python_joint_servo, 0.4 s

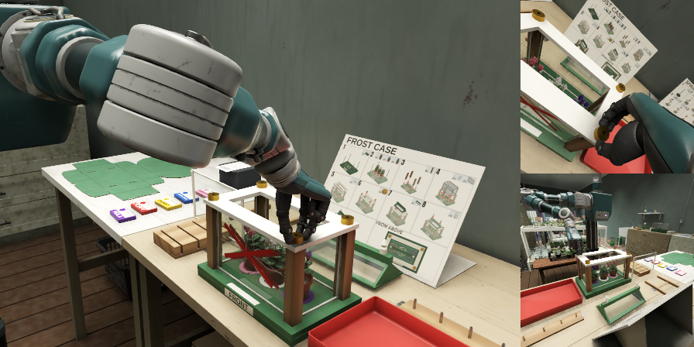R joints 98 95 -123 133 -138 46 -127, 397 -307 213, 0 -1 -100, 100 7 0, 20, tips 15 26 124, 24 63 126, 7 61 126, -10 43 56, -22 41 51. Torso joints 863. Base. Camera -129 -849 565, 60 74 -30, 78 -63 1
arm.servo_j([1.716, 1.657, -2.141, 2.314, -2.411, 0.810, -2.224])
arm.gripper.move(0.020)
arm.move_thumb(0.015, 0.026, 0.124)
arm.move_index(0.024, 0.063, 0.126)
arm.move_middle(0.007, 0.061, 0.126)
arm.move_ring(-0.010, 0.043, 0.056)
arm.move_little(-0.022, 0.041, 0.051)
torso.move(0.863)
base.move(0.000, 0.000, 0.000)

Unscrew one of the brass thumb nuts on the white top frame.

arm.servo_j([1.656, 1.384, -2.119, 2.379, -2.550, 1.422, -1.233])
arm.gripper.move(0.033)
arm.move_thumb(0.014, 0.021, 0.124)
arm.move_index(0.024, 0.071, 0.126)
arm.move_middle(0.007, 0.072, 0.125)
arm.move_ring(-0.010, 0.042, 0.058)
arm.move_little(-0.021, 0.039, 0.054)
